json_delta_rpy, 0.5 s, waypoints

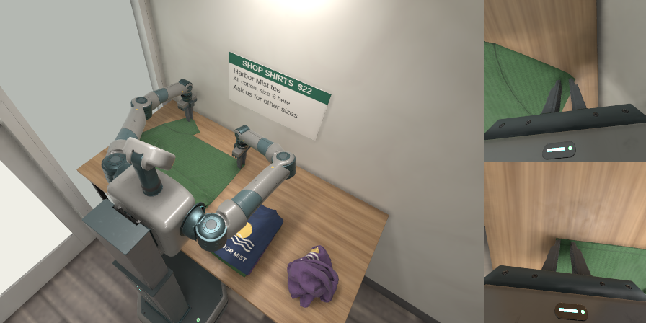R 633 -2 14, 0 0 -100, -100 2 0, 25. L 757 494 15, 0 0 -100, 100 -2 0, 20. Base. Camera -244 -538 1319, 54 32 -78, 56 -83 4

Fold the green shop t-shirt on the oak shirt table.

{"right": {"position": {"x": -5.9, "y": 0.0, "z": -4.0}, "rotation": {"roll": 0.0, "pitch": -0.2, "yaw": 0.1}, "grip": 0.10}, "left": {"position": {"x": -6.2, "y": 0.9, "z": -3.8}, "rotation": {"roll": 0.0, "pitch": 0.1, "yaw": 0.0}, "grip": 0.10}}
